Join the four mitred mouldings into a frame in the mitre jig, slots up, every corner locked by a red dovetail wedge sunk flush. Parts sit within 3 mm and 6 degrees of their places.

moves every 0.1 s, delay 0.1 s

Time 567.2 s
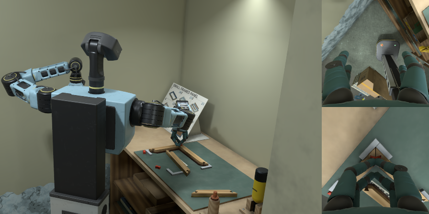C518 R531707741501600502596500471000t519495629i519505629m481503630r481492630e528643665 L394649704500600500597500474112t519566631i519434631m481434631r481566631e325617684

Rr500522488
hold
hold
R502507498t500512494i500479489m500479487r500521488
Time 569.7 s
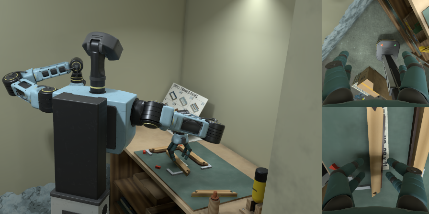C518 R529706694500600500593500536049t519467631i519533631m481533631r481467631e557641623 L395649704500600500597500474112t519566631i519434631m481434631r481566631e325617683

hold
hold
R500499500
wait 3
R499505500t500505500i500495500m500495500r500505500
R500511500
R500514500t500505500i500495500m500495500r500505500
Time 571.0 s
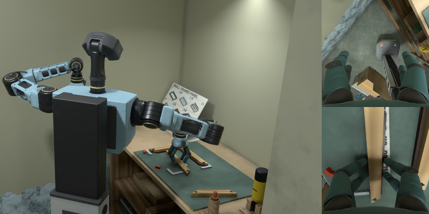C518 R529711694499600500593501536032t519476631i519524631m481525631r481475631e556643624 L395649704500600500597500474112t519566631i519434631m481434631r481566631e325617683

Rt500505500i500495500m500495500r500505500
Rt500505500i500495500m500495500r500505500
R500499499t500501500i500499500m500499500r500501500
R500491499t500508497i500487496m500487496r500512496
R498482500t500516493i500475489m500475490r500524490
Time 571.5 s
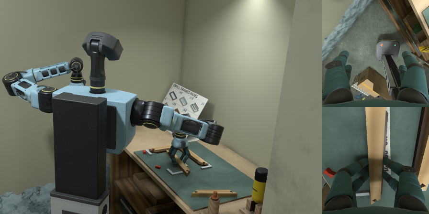C518 R529711694499600500593501536027t519479632i519522632m481522632r481479631e556643624 L395649704500600500597500474112t519566631i519434631m481434631r481566631e325617683

R487473502500498500500t500522490i500467483m500468484r500532484
R474469504500496500500t500520491r500530485
R460476506500493499500i500468484
R452487508500492499500
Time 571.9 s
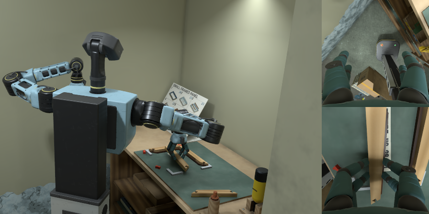C518 R524703695500600500592500538023t519481630i519521631m481520631r481481631e556642627 L395649704500600500597500474112t519566631i519434631m481434631r481566631e325617683

R455499508500493500500
R463506506500494500500
R477509503
R488510500
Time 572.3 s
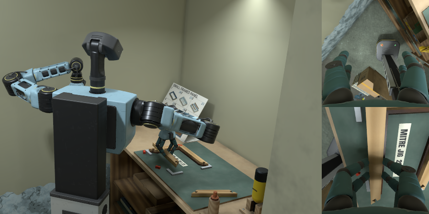C518 R509702697500600500589500546023t519481630i519521631m481520631r481481631e552646634 L395649705500600500597500474112t519566631i519434631m481434631r481566631e325617683

R496508499
hold
hold
hold
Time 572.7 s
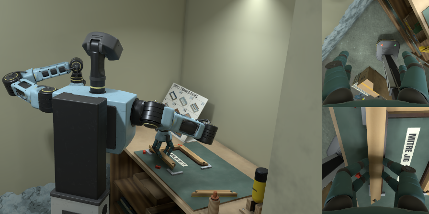C518 R508705697500600500589500547023t519481630i519521631m481520631r481481631e551647634 L395649704500600500597500474112t519566631i519434631m481434631r481566631e325617683

hold
R500502499500499500500
R500505500500498499500
R500507500
R500507500
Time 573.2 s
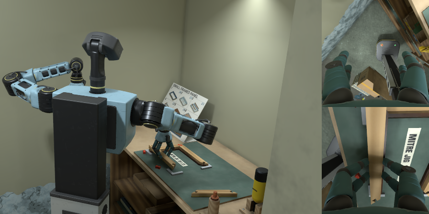C518 R508706697501600500588499548023t519481630i519521631m481520631r481481631e551648635 L395649704500600500597500474112t519566631i519434631m481434631r481566631e325617683

R501505500
R502504500
R502504500
R501505500
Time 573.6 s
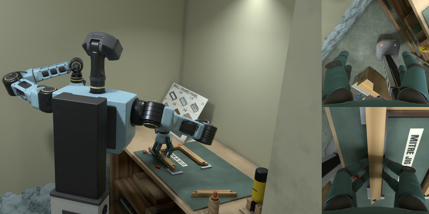C518 R508708698501600500588499548023t519481630i519521631m481520631r481481631e551648635 L395649704500600500597500474112t519566631i519434631m481434631r481566631e325617683

R500505499
R499504499
R499503498
R499503498
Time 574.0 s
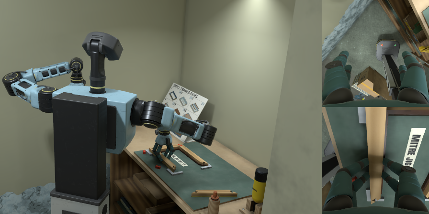C518 R508710698501600500588499548023t519481630i519521631m481520631r481481631e551649635 L395649704500600500597500474112t519566631i519434631m481434631r481566631e325617683

R499504498
R500504499
R500503499
hold
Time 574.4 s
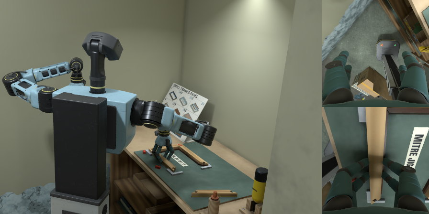C518 R508711698501600500588499548023t519481630i519521631m481520631r481481631e550649635 L395649704500600500597500474112t519566631i519434631m481434631r481566631e325617683

hold
R500501499t500510497i500483494m500483494r500516494
R500502499t500499500i500499500m500499500r500499500
Rt500498500i500502500m500502500r500498500
R500500499t500496500i500504500m500504500r500496500
R500492499t500490500i500510500m500510500r500490500
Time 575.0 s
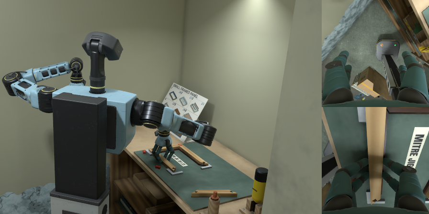C518 R508712698501600500588499548031t519477630i519524631m481524631r481477631e550649635 L395649704500600500597500474112t519566631i519434631m481434631r481566631e325617683

R501481498500501501500t500488500i500513500m500513500r500488500
R507471489500507501500t500492500i500509500m500509500r500492500
R514467477500515501500i500504500m500504500
R523476463500525501500
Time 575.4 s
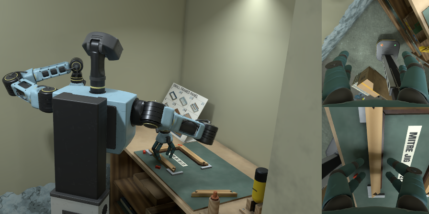C518 R510704695500600500591500542050t519467630i519534631m481533631r481468631e553646631 L395649705500600500597500474112t519566631i519434631m481434631r481566631e325617683

R530487453500532500500i500499500
R535496447499536500500
R536499445499538500500
R536499445499538500500
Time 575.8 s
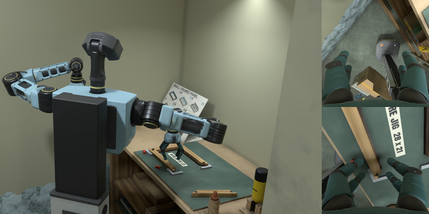C518 R522701679500600501600500504049t519467630i519533631m481533631r481468631e560636613 L395649704500600500597500474112t519566631i519434631m481434631r481566631e325617683

R536499445499539500500
R535499445499538500500
R535500444499538500500
R535499445500538500500e481450453
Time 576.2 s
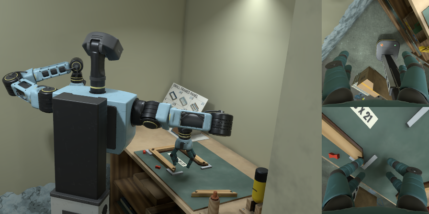C518 R535701662500600500592500460049t519467630i519533631m481533631r481468631e559619594 L395649704500600500597500474112t519566631i519434631m481434631r481566631e325617683

R536499445500538500500
R536499445500538500500
R535499445499538500500
R535499445499538500500
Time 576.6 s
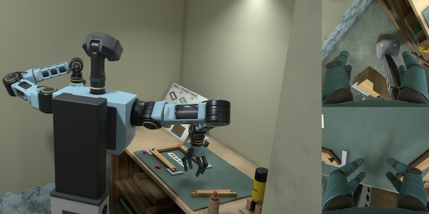C518 R548701644499600501565501424049t519467630i519533631m481533631r481468631e551603580 L395649704500600500597500474112t519566631i519434631m481434631r481566631e325618684

R535499446499538500500
R534499449500536499500
R530500453500532499500
R524505461499526499500e488493489
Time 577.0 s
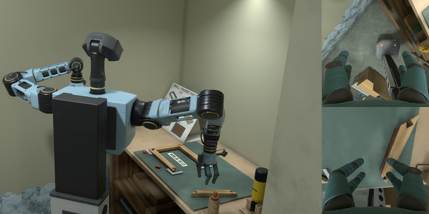C518 R560701627500600501528501404049t519467630i519533631m481533631r481468631e543595572 L395649704500600500597500474112t519566631i519434631m481434631r481566631e325618684

R518510470499520500500
R511513482499512500500
R505513492
R501509497
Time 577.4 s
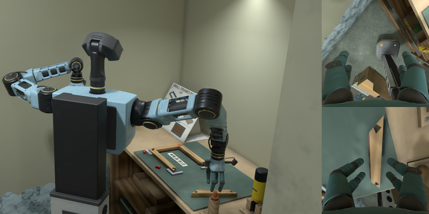C518 R565705620500600500510500401049t519467630i519533631m481533631r481468631e543595571 L395649704500600500597500474112t519566631i519434631m481434631r481566631e325617684

hold
hold
hold
R499505500t500504501i500495500m500495500r500505500
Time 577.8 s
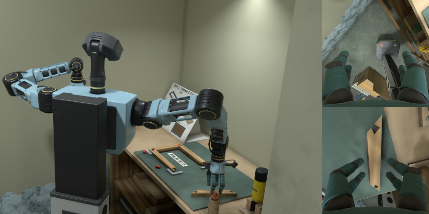C518 R565706620500600500510500401049t519467630i519533631m481533631r481468631e543595572 L395649704500600500597500474112t519566631i519434631m481434631r481566631e325617684

R500510501
R500514500t500505500i500495500m500495500
R500513500t500505500i500495500m500495500r500505500
R499510499t500505500i500495500m500495500r500505500
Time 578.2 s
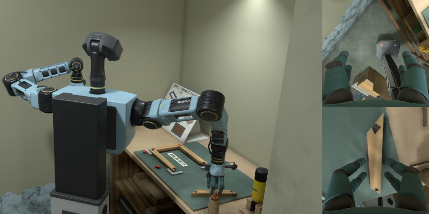C518 R566710620500600500510500401038t519473631i519528631m481528631r481473631e546597573 L395649704500600500597500474112t519566631i519434631m481434631r481566631e325617684

R499506499t500505500i500495500m500495500r500505500
R499503499t500505500i500495500m500495500r500505500
Rt500505500i500495500m500495500r500504500
Rt500505500i500495500m500495500r500504500
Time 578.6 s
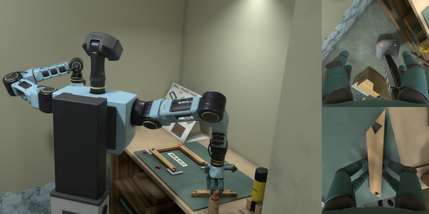C518 R565712620500600500510500401027t519479631i519522631m481523631r481478631e546598574 L395649704500600500597500474112t519566631i519434631m481434631r481566631e325617684

R499498500t500501500i500499500m500499500r500501500
R499490499t500508497i500487495m500487495r500512496
R499481502t500516493i500475489m500475489r500523490
R495472513500498500500t500521490i500467484m500468484r500531485
R489470529500495500500
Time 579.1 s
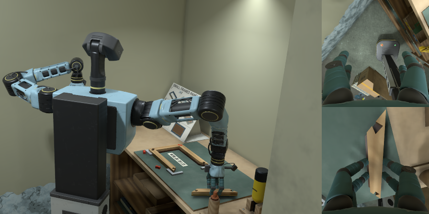C518 R565707621500600500511500401024t519481630i519521631m481520631r481480630e544596573 L395649704500600500597500474112t519566631i519434631m481434631r481566631e325617684

R484477547500491500500t500520492
R479488562500488500500e523522517
R477496571500487500500e532536527
R476499574501486500500
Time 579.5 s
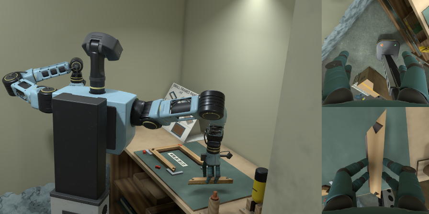C518 R559701636500600499521499402023t519481630i519521631m481520631r481480630e550602578 L395649704500600500597500474112t519566631i519434631m481434631r481566631e325617684

R476499575501486500500
R475499574501487500500
R476499569501488500500
R478499562501489500500
